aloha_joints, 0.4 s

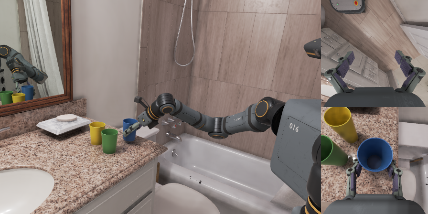R joints 16 54 113 24 -91 -130, 552 -484 54, 54 -46 -71, -64 -77 0, 57. L joints 0 138 117 135 -71 19, 401 337 143, 0 0 -100, 0 100 0, 106. Torso joints 590. Camera 660 516 484, -22 -93 -29, -98 20 8
[0.002, 2.403, 2.036, 2.350, -1.236, 0.325, 1.00, 0.274, 0.944, 1.965, 0.415, -1.596, -2.265, 0.54, 0.590]

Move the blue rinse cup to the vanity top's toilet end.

[0.003, 2.403, 2.036, 2.349, -1.236, 0.326, 1.00, 0.241, 0.936, 1.959, 0.400, -1.564, -2.255, 0.50, 0.590]
